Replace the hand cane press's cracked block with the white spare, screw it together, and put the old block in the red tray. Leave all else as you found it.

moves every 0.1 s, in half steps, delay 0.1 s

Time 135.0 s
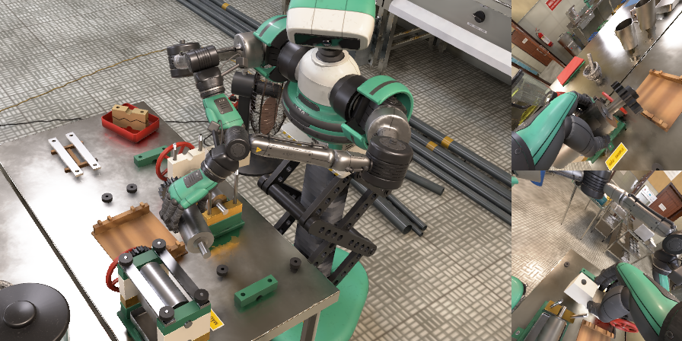C538 R501730556501600500563500423022t515528624i521566626m504565625r488563622l472562610e468721645 L480739506500600500595499531040t519482624i521426625m504428626r487426622l472423609e588704519

R499524510e497512509
Re499504503
hold
hold
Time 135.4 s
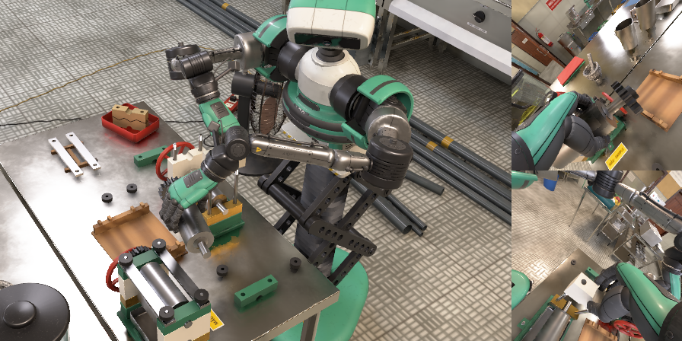C538 R500733557501600501566500424022t515528624i521566626m504565625r488563622l472562610e468723646 L480739506500600500595499531040t519482624i521426625m504428626r487426622l472423609e588704519

hold
R503496505
R504496507
hold
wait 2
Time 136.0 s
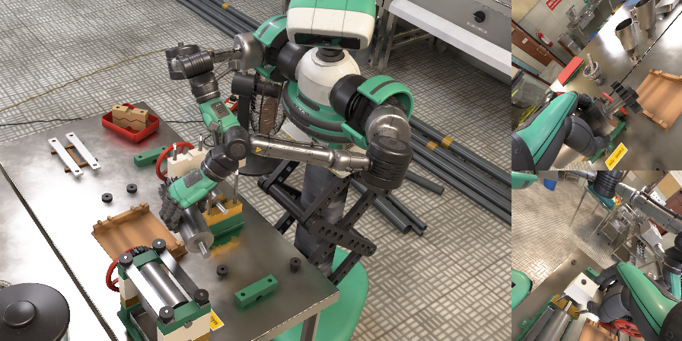C538 R500733557500600501566501424022t515528624i521566626m504565625r488563622l472562610e468723646 L480739506500600500595499531040t519482624i521426625m504428626r487426622l472423609e588704519

R503506505499496498500
R503514505499494496500
R502516503
R501512504
R502510503
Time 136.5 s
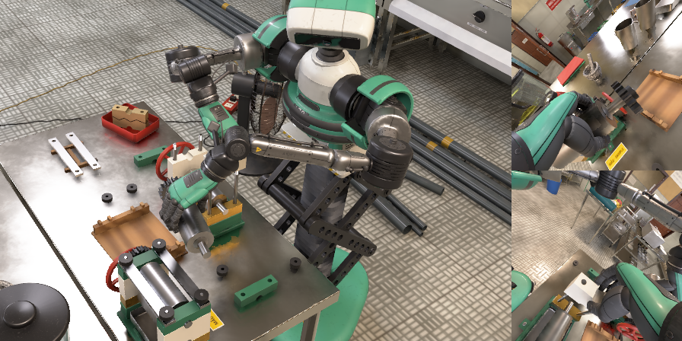C538 R501737557503600501568499426022t515528624i521566626m504565625r488563622l472562610e468725646 L480739506500600500595499531040t519482624i521426625m504428626r487426622l472423609e588704519

R503508505
R503504505
hold
hold
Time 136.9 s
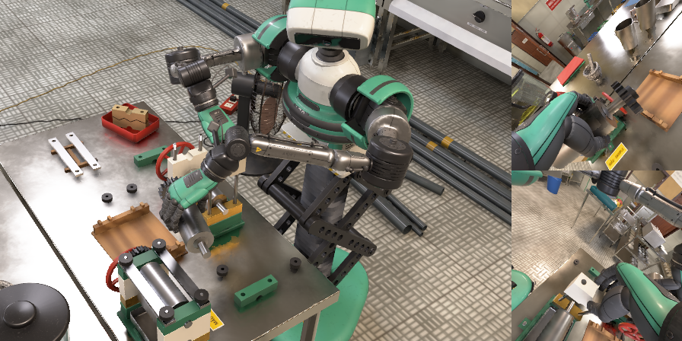C538 R500739557502600501568499426022t515528624i521566626m504565625r488563622l472562610e467726647 L480739506500600500595499531040t519482624i521426625m504428626r487426622l472423609e588704519

hold
R502514503
R502532503
R503552505e496524512
R503558505e497526514
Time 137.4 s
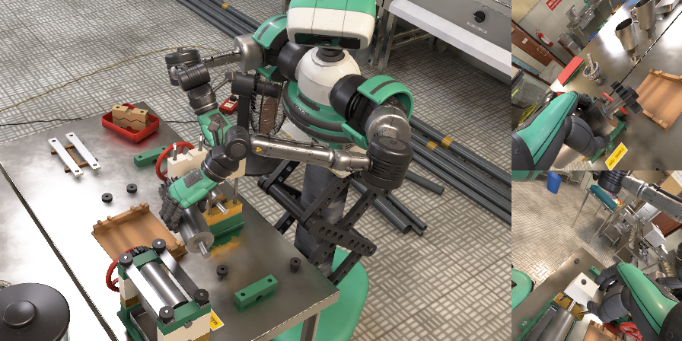C538 R500743557503600501567499426022t515528624i521566626m504565625r488563622l472562610e467729648 L480739506500600500595499531040t519482624i521426625m504428626r487426622l472423609e588704519

R503564505t500527490i499483494m501493497r500497499e499530513
R502562503e501532512
R503562505e501530512
R502556503
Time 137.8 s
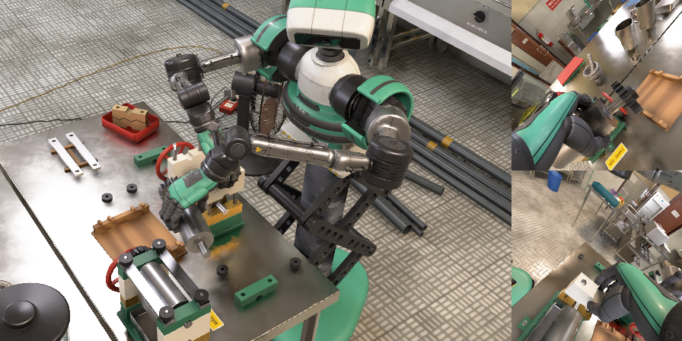C538 R501757557502600501568499426022t515528624i521566625m504565625r487563622l472562610e467736651 L480739506500600500595499531040t519482624i521426625m504428626r487426622l472423609e588704519

R502542503
R502528503
R503512505
hold
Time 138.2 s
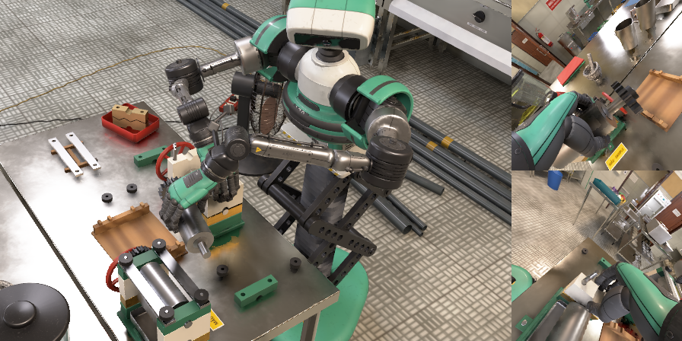C538 R501766557503600501568499426022t515528624i521566625m504565625r487563622l472562610e467739652 L480739506500600500595499531040t519482624i521426625m504428626r487426622l472423609e588704519

hold
R502500503500498500500t500514496i500492498m500496499r500498500
Rt501500500i500499500m500499500r500499500
Rt500499500i500501500m500501500r500501500l500501500
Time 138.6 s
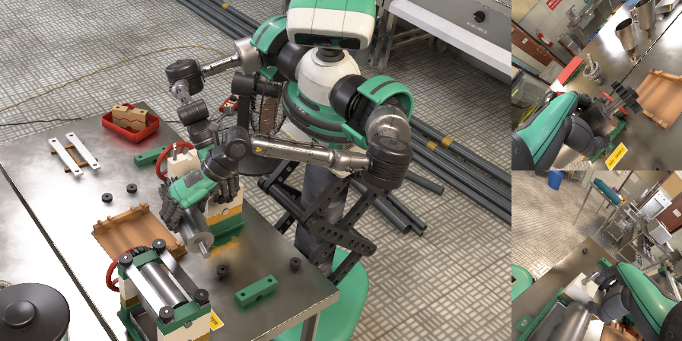C538 R501766557503600501568499427024t515527624i521566626m504565625r487564622l472562610e467739652 L480739506500600500595499531040t519482624i521426625m504428626r487426622l472423609e588704519

Rt500499500i500502500m500502500r500502500l500502500
Rt500499500i500502500m500502500r500503500l500503500
Rt500498500i500502500m500503500r500503500l500504500
Rt500492500i500507500m500508500r500510500l500511500
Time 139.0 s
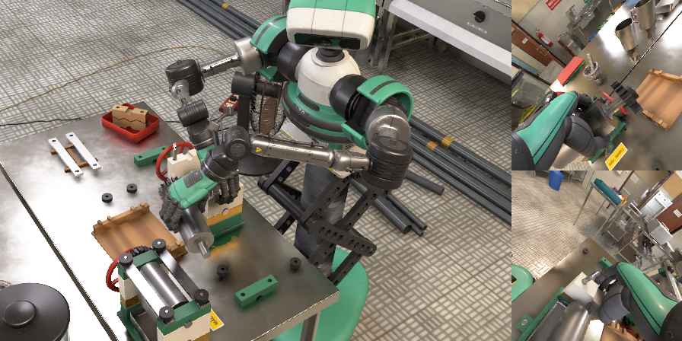C538 R501767557503600501568499427030t515524625i521570626m504569625r487567622l472567610e467740652 L480739506500600500595499531040t519482624i521426625m504428626r487426622l472423609e588704519

Rt500488500i500512500m500513500r500513500l499517500
Rt500486500i500514500m500514500r500514500l500518499
Ri500509500r500510499
hold
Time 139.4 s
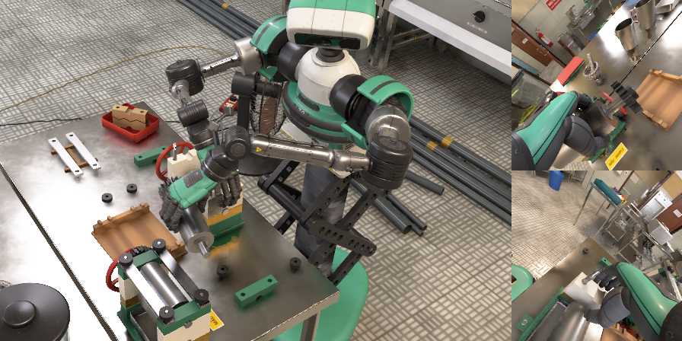C538 R501766557503600501568499427058t515511625i521584626m504583625r487582622l472586609e468740652 L480739506500600500595499531040t519482624i521426625m504428626r487426622l472423609e588704519

hold
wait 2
R503488505
R503470505
R502458503
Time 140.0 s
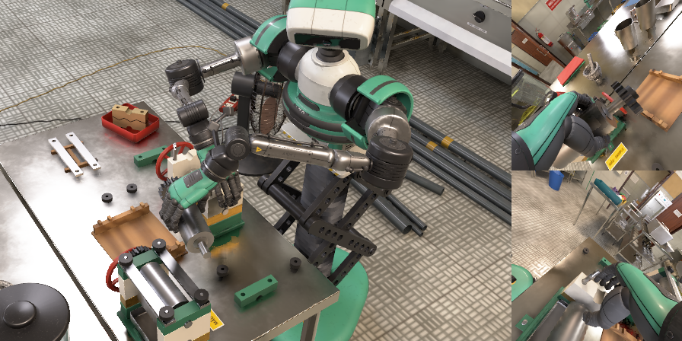C538 R501765557503600501568499427060t515509625i521584626m504584625r487585621l472587609e467739652 L480739506500600500595499531040t519482624i521426625m504428626r487426622l472423609e588704519

R502458503
R502468503
hold
hold
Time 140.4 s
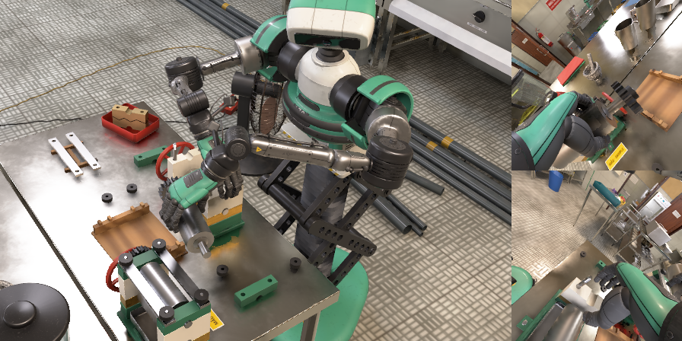C538 R501758557503600501568499427060t515509625i521584626m504584625r487585621l472587609e467736650 L480739506500600500595499531040t519482624i521426625m504428626r487426622l472423609e588704519

hold
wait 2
R504498502
hold
hold
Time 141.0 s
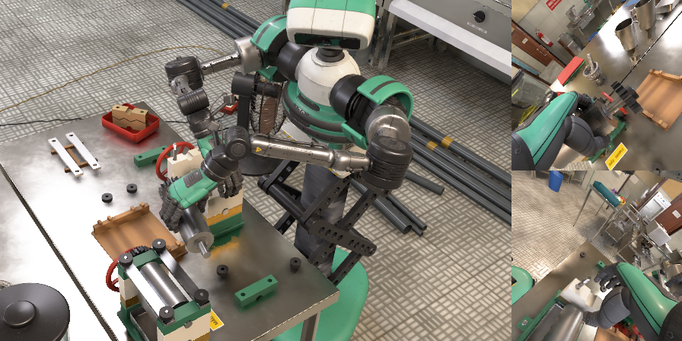C538 R501758557503600501568499427060t515509625i521584626m504584625r487585621l472587609e467736650 L480739506500600500595499531040t519482624i521426625m504428626r487426622l472423609e588704519

hold
R502476503500508500500t500495500i500505500m500506500r500506500l501503500
R501454504500518500500t500489500i500511500m500511500r500511500l501507499
R496428512498530501500t500485500i500515500m500515500r500515500l500510497
R489416524499538503500t500483498i500513499m500517500r501514500l499513494e483452525
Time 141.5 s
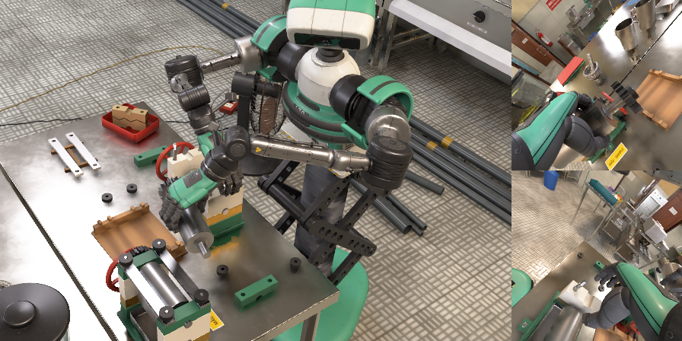C538 R500751558503600501559499419083t515498625i521596626m504595625r487596621l473594607e466732651 L480739506500600500595499531040t519482624i521426625m504428626r487426622l472423609e588704519

R470426549499546503500t500484495i500515495m500517497r501516497l499516491e478456553
R452448573500550500500t500486493i500515493m500515494r500515495l500512492e475472581 L503484508
R439474589500548500500i500511494r500511495 L502484525498498501500
R436490592500544500500l500504497 L501484549498496501500
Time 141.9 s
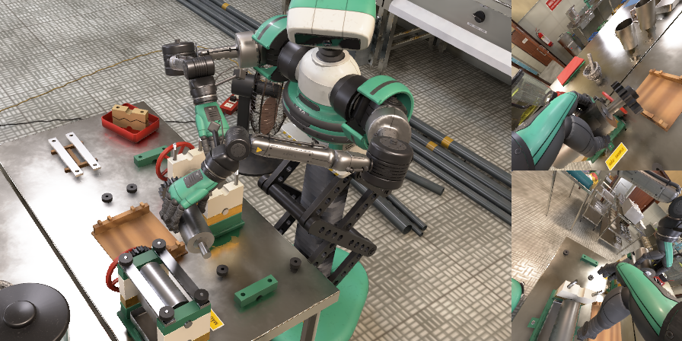C538 R491740570502600500529500404096t515480619i521614620m504615620r487615617l473608600e462726666 L480739508500600501595500531040t519482624i521426625m504428626r487426622l472423609e588704519

R435496594500542500500 L502482575497494499500
R435498594501542502500l499504497 L504480593497492499500
R435498594501542502500l499504497 L505482609499492498500
R436498592501542502500e517488602 L506480614499490498500e488476510
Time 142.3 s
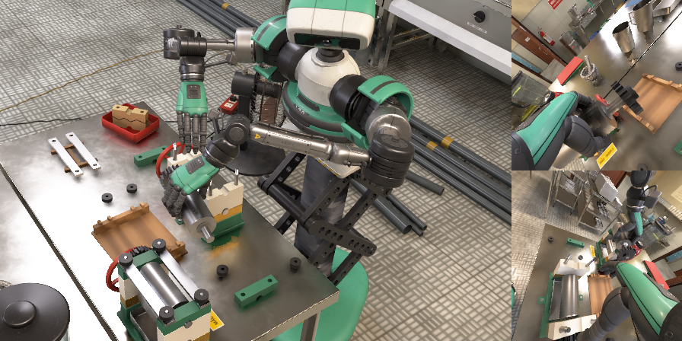C538 R479739586501600500503500400096t515479618i521615618m504616620r488617616l472610598e461727688 L481738522500600500593500536040t519482624i521426625m504428626r487426622l472423609e588702519

R435500591503542501500 L504482615499490498500e482472512
R435506591503542501500 L503480613498490501500e472470516
R438522587501542502500 L504482615499490498500e466466520
R441538582501544502500 L504480615499490498500e459464525
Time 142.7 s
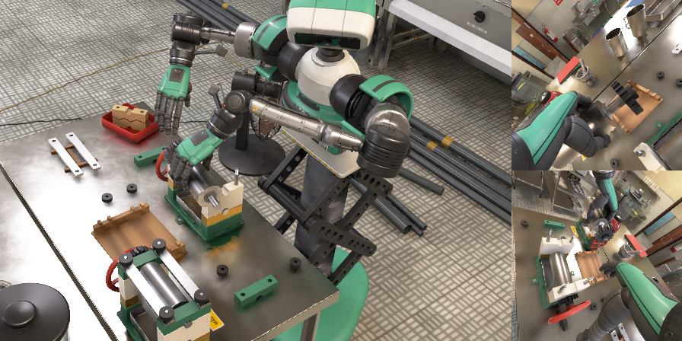C538 R465741604501600500473500404096t515479617i521615618m504616620r488617616l472613596e468724709 L482737545500600499591500542040t519482624i521426625m504428626r487426622l472423609e583696522

R449558572500544500500 L504482615499490498500e452466529
R454572564502544499500 L504482615500490500500e448466534
R458582559503542501500 L504484615500490500500e446464541
R462584554501540502500 L504488608497492499500e445468544
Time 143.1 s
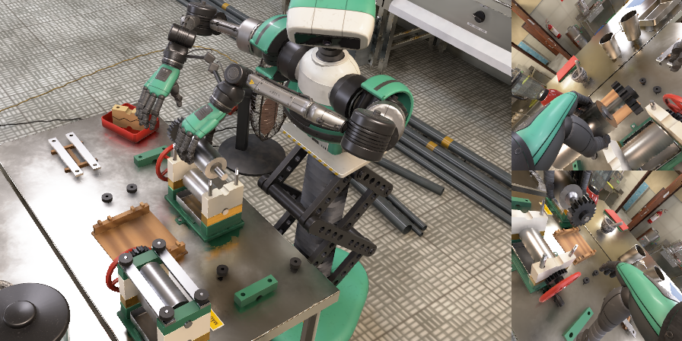C538 R454753619501600500444501417096t515479617i521615618m504616620r488617616l472613596e477723723 L483736568501600500587499548040t519482624i521426625m504428626r487426622l472423609e573690529

R469590544500532500500 L503522580499494498500e453488531
R478592532500524500500 L502554547e467508515
R491590516 L503576515e478520503
R499584503501504502500 L503576501e485526496
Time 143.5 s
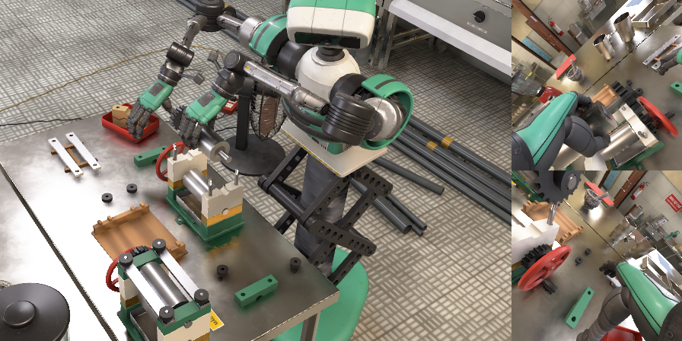C538 R448772627501600501428501431096t515479617i521615618m504616620r488617616l472613596e481724728 L483744583501600499586499552040t520482624i521426625m504428626r487426622l472424609e564690533

R502566499 L501558497e486524497
R503548501 L503540501e490516499
R502524503 L504514502497500499500e496504501
R502506503 L504496502e498500501
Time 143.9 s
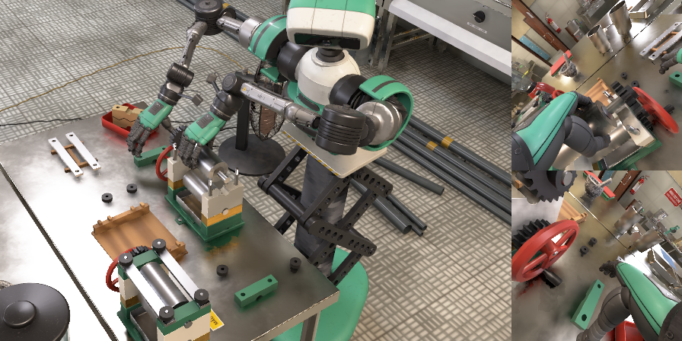C538 R448785627501600501428501431096t515479617i521615618m504616620r488617616l472613596e481726727 L483758582502600500586499552040t520482624i521426625m504428626r487426622l472424609e562695532

Le501494502
hold
hold
hold
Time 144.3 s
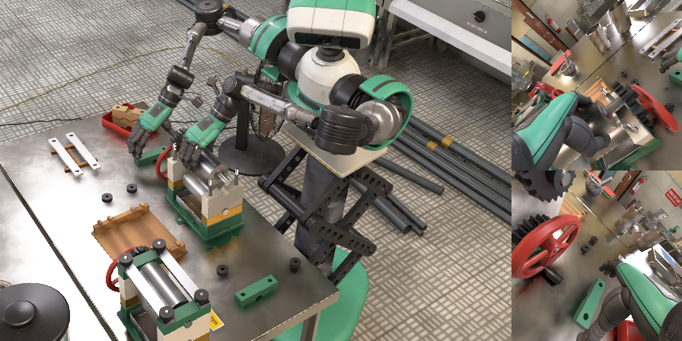C538 R448786627500600501428501431096t515479617i521615618m504616620r488617616l472613596e481726727 L483758582502600499586499552040t520482624i521426625m504428626r487426622l472424609e562694532

R503498501
R503498501 L504486502
L505486504
hold
hold
